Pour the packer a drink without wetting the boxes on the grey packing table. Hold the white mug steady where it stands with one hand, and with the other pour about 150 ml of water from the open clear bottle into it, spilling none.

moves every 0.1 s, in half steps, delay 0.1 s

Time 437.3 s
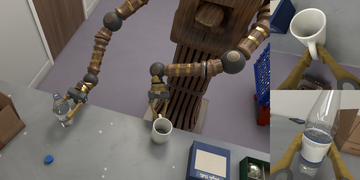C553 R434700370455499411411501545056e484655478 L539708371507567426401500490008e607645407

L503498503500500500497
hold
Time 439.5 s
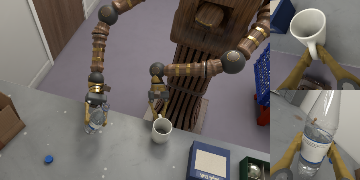C553 R474693356513508401410459485056e480644475 L539708371507567426401500490006e607645407

R600502478511460528500
R597504478511460528500
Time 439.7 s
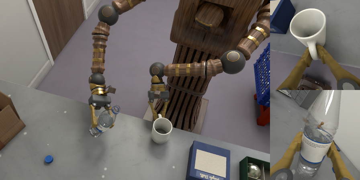C553 R482694354524513404416453473056e481641471 L539708371507567426401500490006e607645407

R595504479511460528500
R591506480508464530500
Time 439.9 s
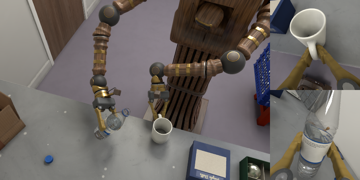C553 R490694351533517407423448463056e482639467 L539708371507567426401500490006e607645407

R585508482505466533500
R578510483499470535500
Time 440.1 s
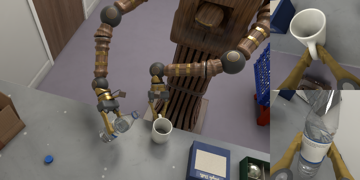C553 R497695349541523412433442454056e484636462 L539708371507567426401500490006e607645407

R569512486494474536500
R561512488488478539500
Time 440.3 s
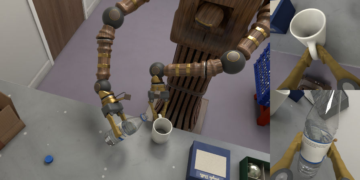C553 R503696347546527416443436448056e487635458 L539708371507567426401500490006e607645407

R551512488486482539500
R539510490481484540500
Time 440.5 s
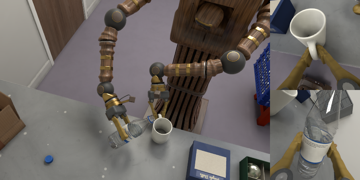C553 R508697345549529418454429447056e490635455 L539708371507567426401500490006e607645407

R532506491480486538500
R522500495480488535500
